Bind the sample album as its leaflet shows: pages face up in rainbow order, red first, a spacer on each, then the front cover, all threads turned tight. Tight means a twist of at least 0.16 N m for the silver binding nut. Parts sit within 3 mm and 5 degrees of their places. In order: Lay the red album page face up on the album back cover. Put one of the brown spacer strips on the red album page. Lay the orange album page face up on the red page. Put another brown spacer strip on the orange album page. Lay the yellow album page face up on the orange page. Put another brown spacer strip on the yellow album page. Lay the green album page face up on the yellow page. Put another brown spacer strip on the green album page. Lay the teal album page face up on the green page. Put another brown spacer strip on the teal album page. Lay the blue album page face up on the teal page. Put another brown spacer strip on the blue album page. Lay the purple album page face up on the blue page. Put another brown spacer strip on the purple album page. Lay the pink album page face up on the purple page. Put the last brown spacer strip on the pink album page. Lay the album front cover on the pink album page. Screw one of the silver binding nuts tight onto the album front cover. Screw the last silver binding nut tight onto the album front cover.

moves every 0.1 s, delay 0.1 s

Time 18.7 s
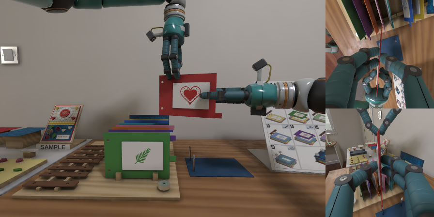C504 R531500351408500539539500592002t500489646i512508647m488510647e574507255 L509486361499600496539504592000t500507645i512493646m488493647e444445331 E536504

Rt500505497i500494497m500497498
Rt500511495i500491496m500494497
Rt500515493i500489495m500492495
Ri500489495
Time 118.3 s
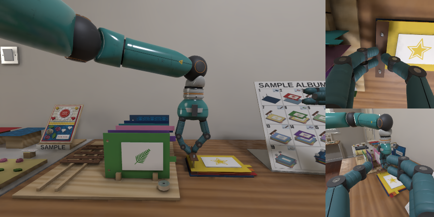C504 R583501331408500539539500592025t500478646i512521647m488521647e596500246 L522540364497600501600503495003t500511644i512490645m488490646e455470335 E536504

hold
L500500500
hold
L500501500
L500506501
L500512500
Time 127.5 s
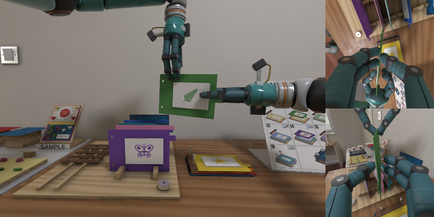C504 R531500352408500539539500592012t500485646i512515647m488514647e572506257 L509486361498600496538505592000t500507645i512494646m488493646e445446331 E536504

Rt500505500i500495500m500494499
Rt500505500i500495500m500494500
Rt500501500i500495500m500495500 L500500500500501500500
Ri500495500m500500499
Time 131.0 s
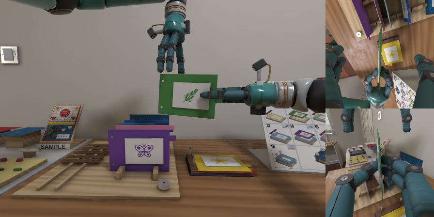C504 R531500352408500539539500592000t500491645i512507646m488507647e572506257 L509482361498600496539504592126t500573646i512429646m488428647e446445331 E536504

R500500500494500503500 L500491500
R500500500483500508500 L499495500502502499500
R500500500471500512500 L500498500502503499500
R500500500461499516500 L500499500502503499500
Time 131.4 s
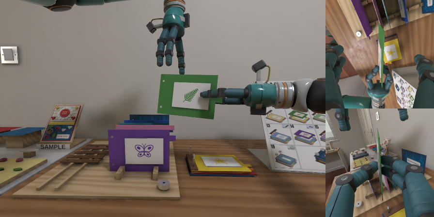C504 R531500352408500539538519590000t500491645i512507646m488507647e572506257 L509480361499600498541502591126t500573646i512429646m488428647e445444331 E536504

R500500500456499519500 L499502501502503500500
R500500500455500519500e505498499 L499507501501502500500
R500500500455500519500 L500512501
R500500500455500520500 L500515501
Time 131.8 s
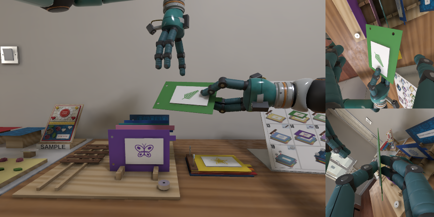C504 R531500353408500538524579557000t500491645i512507646m488508647e573505257 L509481361500600500544500590126t500573646i512429646m488428647e444445331 E536504

R500500500459500518500 L499517501
R500500500466500514500 L500517501
R500500500477500509500 L500516501
R500500500490500504500 L500514501
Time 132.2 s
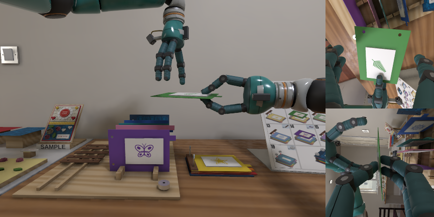C504 R531500352408500539502600505000t500491645i512507646m488508647e574505256 L509489362500600500544500590126t500573646i512429646m488428647e442448331 E536504

L499510500
R500500500500500501500 L500504500
hold
R500500500500500500500
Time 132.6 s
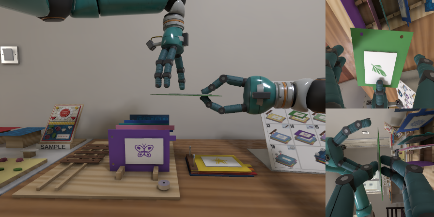C504 R531500352408500539499600500000t500491645i512507646m488508647e574505256 L509492362500600500544500590126t500573646i512429646m488428647e441449332 E536504

hold
L500504500501500501500
L500511501503501502500e500499500
L501515501503502502500
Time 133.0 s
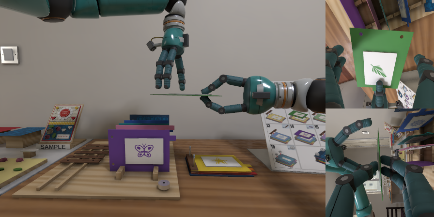C504 R531500353408500539500600500000t500491645i512507646m488508647e574505256 L509494362499600501545500590126t500573646i512429646m488428647e442449332 E536504

L501515501
L500513501
hold
L500501500
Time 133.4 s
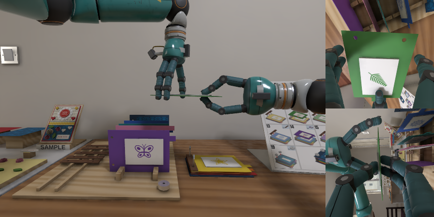C504 R531501353408500539500600500000t500491645i512507646m488508647e574505256 L509500362497600503546498589126t500573646i512429646m488428647e441451332 E536504

hold
Rm500489495
Lt500492500i500509501m500508500
Lt500489500i500512501m500511500
Lt500489499i500506500m500510499
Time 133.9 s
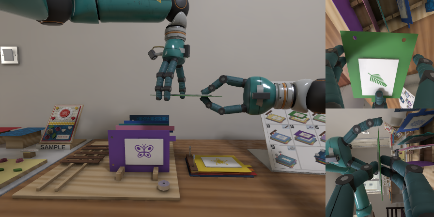C504 R531500353408500539500600500000t500491645i512507646m488507647e574505256 L509500362498600503546498589117t500568646i512434647m488433647e441451332 E536504

Lt500497500i500499500m500499500
Lt500493503i500507502m500506502
Lt500481504i500519503m500517503
Lt500471503i500526503m500526503
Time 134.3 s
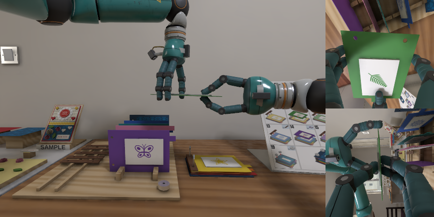C504 R531500353408500539500600500000t500491645i512507646m488507647e574505256 L509500362498600503546498589111t500564646i512436647m488436647e441451332 E536504

Lt500471502m500523502
Lt500468501i500525501m500524502
Li500524501
hold
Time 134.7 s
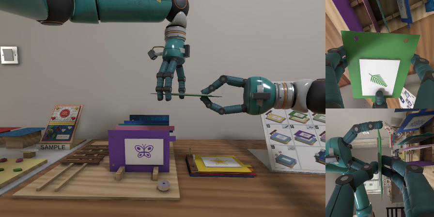C504 R531500353408500539500600500000t500491645i512508646m488507647e574505256 L509500362498600503546498589108t500564647i512439647m488439647e441451332 E536504

hold
Rt500509496i500493497m500492496
Rt500503499i500498499m500497499
Rt500499500i500501500m500501500
Rt500498500i500502500m500502500
Rt500497500i500503500m500503500
Rt500496500i500504500m500504500
Rt500490500i500511500m500511500
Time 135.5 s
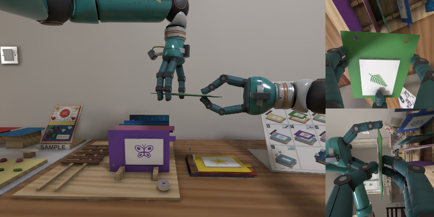C504 R531500352408500539500600500005t500488646i512511646m488510647e574505256 L509500362498600503546498589108t500564646i512439647m488439647e441451332 E536504

Rm500510500
Ri500507500
Rt500497500
hold
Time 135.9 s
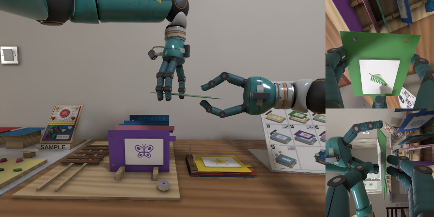C504 R531500352408500539500600500024t500479646i512521646m488520647e574505256 L509500362498600503546498589108t500564646i512440647m488439647e441451332 E536504

hold
R501500499 L499500500
R507500497 L497500501
R514500494 L494500502
R522500491502500499500 L490500504
R528500488505500498500 L487498507500499500500
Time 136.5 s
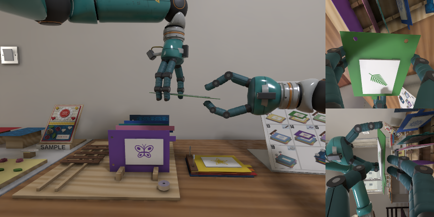C504 R534500351408500539500600500026t500478646i512521646m488521647e576506255 L508500363498600503546498589108t500564646i512440647m488439647e440451332 E536504

R526500489510500496500 L492487512500497500500
R519500492514500494500 L501479515499494500500
R516500493516500493500 L510491519499491499500
R517501493517500493500 L515511520500489499500
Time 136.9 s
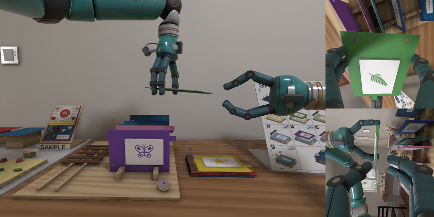C504 R544500347408500539506599514026t500478646i512521646m488521647e581507252 L505495367498600502542499591108t500564646i512440647m488439647e440450332 E536504

R517501493517500493500 L521529513500488500500
R516500493516500493500 L528539503500489499500
R517500492516500493500 L531543495500491499500
R517499492516500493500 L531542490500492499500
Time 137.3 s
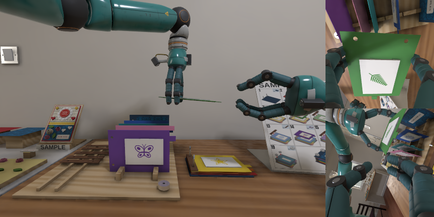C504 R552501344408500539516591538026t500478646i512521646m488521647e584508250 L514505373498600501526499597108t500564646i512440647m488439647e450455334 E536504

R516500493516500493500 L531542487500492499500
R516500493516499493500 L530542486499491499500
R517500493517500493500 L529540486499491499500
R516500493517500493500 L527537488500491499500e521515498
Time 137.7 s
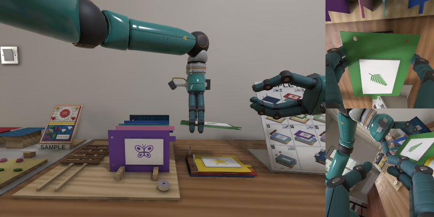C504 R560500340408500539526574562026t500478646i512521646m488521647e588508248 L529526367499600500511500599108t500564646i512440647m488439647e462466334 E536504

R516500493516500493500 L518529491500494499500
R516499493516500493500 L508519496
R516500493516500493500 L502509499
R516501492516500493500 L500503500500500500500
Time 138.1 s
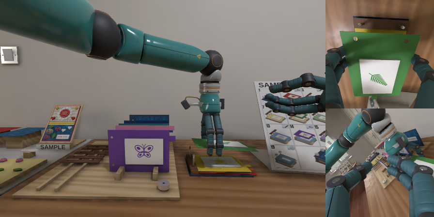C504 R566500337408500539532556576026t500478646i512521646m488521647e590507247 L535537364500600500504500600108t500564646i512440647m488439647e467469334 E536504

R517500492516500493500
R517500493516500493500
R516500493517500493500
R516500493517500493500
